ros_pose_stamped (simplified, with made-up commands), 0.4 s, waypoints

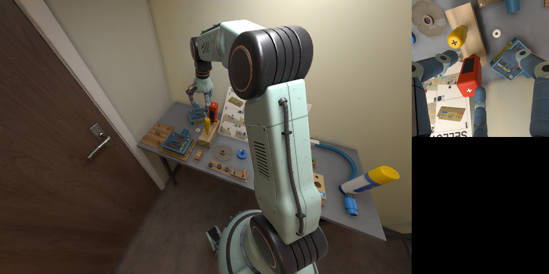R 549 -64 253, 1 0 -100, 100 -9 0, 67, tips 0 -42 147, 36 21 147, -36 21 146. Base. Camera 40 176 690, 56 -28 -78, -45 -89 0
pose: {position: {x: 0.5495, y: -0.0642, z: 0.2530}, orientation: {x: 0.737, y: 0.676, z: 0.002, w: 0.001}}
gripper: {position: 0.0673}
thumb: {thumb_x: 0.0000, thumb_y: -0.0416, thumb_z: 0.1465}
index: {index_x: 0.0364, index_y: 0.0208, index_z: 0.1468}
middle: {middle_x: -0.0360, middle_y: 0.0206, middle_z: 0.1465}
base: {forward: 0.0000, left: 0.0000, turn_left: 0.000}

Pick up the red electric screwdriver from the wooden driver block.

pose: {position: {x: 0.5569, y: -0.1083, z: 0.2531}, orientation: {x: 0.566, y: 0.825, z: -0.001, w: 0.001}}
gripper: {position: 0.0672}
thumb: {thumb_x: 0.0000, thumb_y: -0.0417, thumb_z: 0.1465}
index: {index_x: 0.0367, index_y: 0.0206, index_z: 0.1467}
middle: {middle_x: -0.0361, middle_y: 0.0206, middle_z: 0.1464}
base: {forward: 0.0001, left: 0.0002, turn_left: 0.000}
